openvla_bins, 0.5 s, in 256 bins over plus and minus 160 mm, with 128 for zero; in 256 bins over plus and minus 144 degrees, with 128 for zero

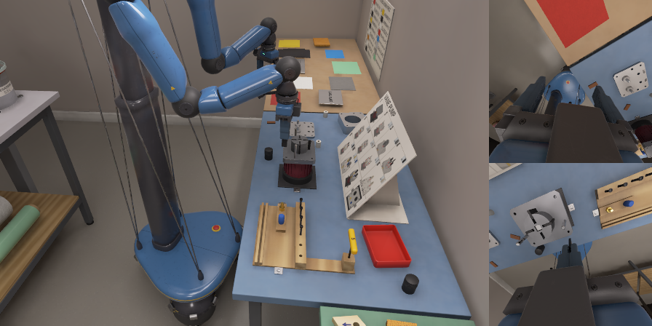R 134 -94 1169, 3 81 58, -28 57 -78, 4. L 111 -418 1677, 3 81 59, 65 43 -63, 94. Base. Camera 1650, -3 -81 -59

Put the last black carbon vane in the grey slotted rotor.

156 103 156 128 121 123 17 128 128 128 128 128 128 255 128 128 128
